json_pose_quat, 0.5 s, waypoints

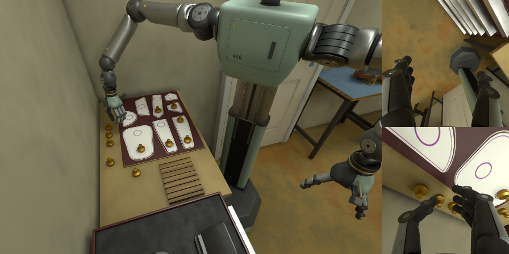R 326 -622 934, 18 10 -98, -7 99 9, 30, tips 0 -25 145, 23 22 147, 0 23 147, -23 22 146. L 379 381 1116, -1 0 -100, 0 -100 0, 126, tips 0 76 145, 23 -74 147, 0 -74 147, -23 -74 147. Base. Camera 866 166 1676, -64 -37 -67, -51 86 2
{"right": {"position": [0.326, -0.622, 0.934], "rotation": [0.095, -0.032, 0.994, 0.049], "gripper": 0.030, "thumb": [0.000, -0.025, 0.145], "index": [0.023, 0.022, 0.147], "middle": [0.000, 0.023, 0.147], "ring": [-0.023, 0.022, 0.146]}, "left": {"position": [0.379, 0.381, 1.116], "rotation": [0.000, 1.000, 0.000, -0.004], "gripper": 0.126, "thumb": [0.000, 0.076, 0.145], "index": [0.023, -0.074, 0.147], "middle": [0.000, -0.074, 0.147], "ring": [-0.023, -0.074, 0.147]}, "base": [0.000, 0.000, 0.000]}

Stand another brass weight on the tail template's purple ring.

{"right": {"position": [0.379, -0.639, 0.907], "rotation": [0.101, -0.033, 0.993, 0.048], "middle": [0.000, 0.023, 0.146], "ring": [-0.023, 0.023, 0.146]}, "left": {"position": [0.379, 0.380, 1.116], "rotation": [0.001, 1.000, 0.000, -0.005]}}
